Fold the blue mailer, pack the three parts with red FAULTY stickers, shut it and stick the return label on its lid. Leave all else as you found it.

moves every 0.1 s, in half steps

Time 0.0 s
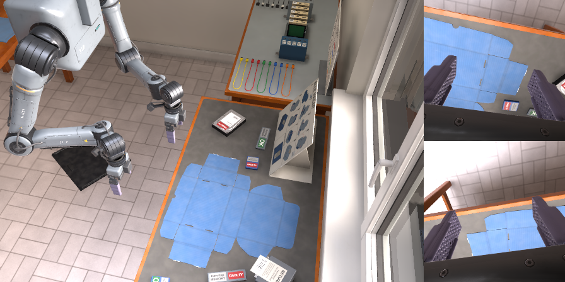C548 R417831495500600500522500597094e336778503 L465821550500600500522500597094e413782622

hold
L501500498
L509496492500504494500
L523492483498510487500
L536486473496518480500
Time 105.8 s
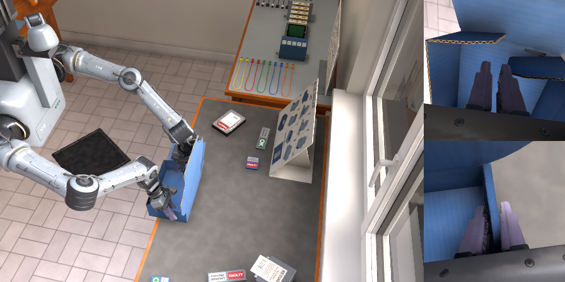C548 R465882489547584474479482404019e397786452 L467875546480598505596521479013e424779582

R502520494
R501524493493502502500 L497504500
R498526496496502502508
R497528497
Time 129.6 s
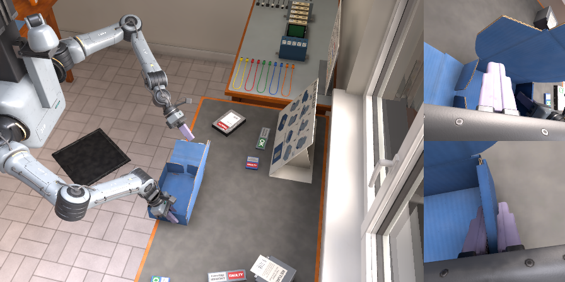C548 R466884487550586488476500403014e392786442 L481841562558559444482442421001e412770663

L511544604495508509500e450512558
L519556598495510512500e465510538
L525564593494510516500
L527574589493512518500
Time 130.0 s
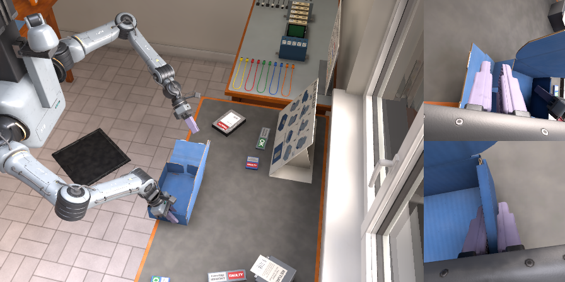C548 R466884487550586488477500403014e392786442 L486854584548562437483437425013e404774672

L522576572494510513500
L519578551497508510500
L514580523496504507500
L508580499
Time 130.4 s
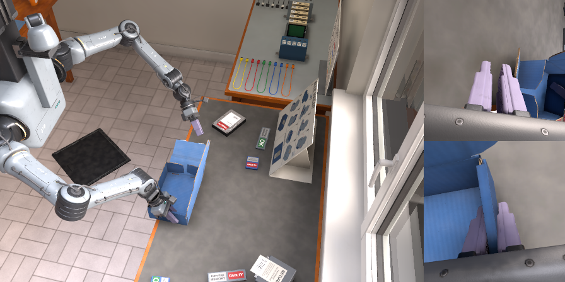C548 R466884487550586488477500403014e392786442 L489872593540562433483433428013e406781669

L501574480500500500500
L499562467e525534461
L498544453
L495526448
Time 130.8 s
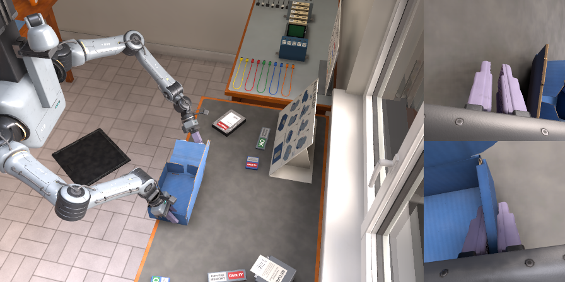C548 R466884487550586488477500403014e392786442 L489884584540562433483433428013e411789661

L495512466
L496504489
hold
hold
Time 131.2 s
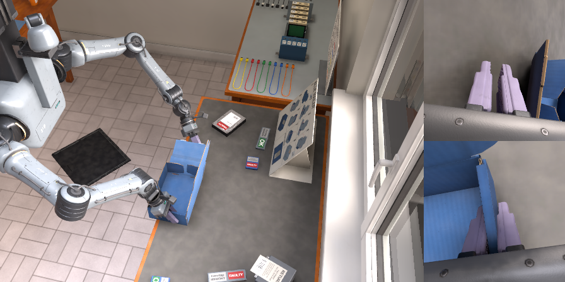C548 R466884487550586488477500403014e392786442 L489885581540563433483433428013e412791659

L497470485493500502517
L494442471485500503537
L494434471483500504500
L492440472483500504540
